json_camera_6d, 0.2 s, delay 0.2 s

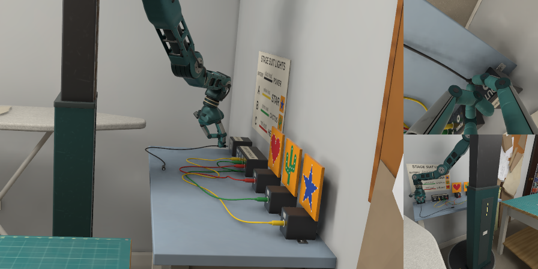R 66 38 2022, 27 93 24, 95 -29 6, 18, tips 0 28 104, 10 6 149, -10 6 150. Base. Camera 491, 7 -98 -21
{"arm": {"position": [0.066, 0.038, 2.022], "rotation": [-0.124, -0.215, 0.969, 0.955, -0.292, 0.057], "gripper": 0.018, "thumb": [0.000, 0.028, 0.104], "index": [0.010, 0.006, 0.149], "middle": [-0.010, 0.006, 0.150]}, "base": [0.000, 0.000, 0.000]}

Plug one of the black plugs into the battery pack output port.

{"arm": {"position": [0.072, 0.040, 2.021], "rotation": [-0.123, -0.213, 0.969, 0.955, -0.293, 0.057], "gripper": 0.004, "thumb": [0.000, 0.028, 0.104], "index": [-0.004, -0.003, 0.138], "middle": [0.005, -0.003, 0.139]}, "base": [0.000, 0.000, 0.000]}
